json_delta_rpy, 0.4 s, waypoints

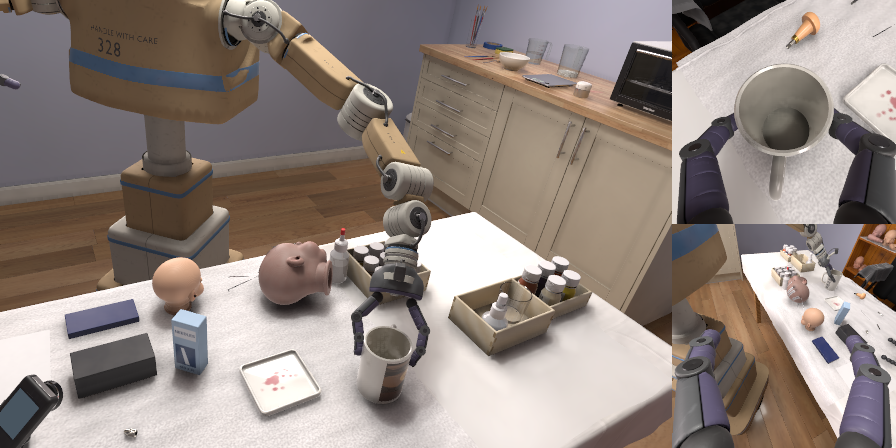R 381 -110 351, -26 87 -41, 95 31 6, 126, tips 0 -74 146, 0 74 147. L 470 694 78, 73 8 -68, 11 -99 0, 74, tips 0 46 146, 0 -44 147. Camera 1093 707 676, -84 -17 -51, -26 96 11

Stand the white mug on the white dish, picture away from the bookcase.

{"right": {"position": {"x": 0.1, "y": 0.1, "z": 0.0}, "rotation": {"roll": 0.1, "pitch": -0.1, "yaw": 0.0}}, "left": {"position": {"x": 1.4, "y": -1.6, "z": 6.9}, "rotation": {"roll": -0.2, "pitch": 0.3, "yaw": 5.8}, "grip": 0.47, "thumb": {"thumb_x": 0.0, "thumb_y": -17.4, "thumb_z": -1.8}, "index": {"index_x": 0.0, "index_y": 27.4, "index_z": -4.0}}}
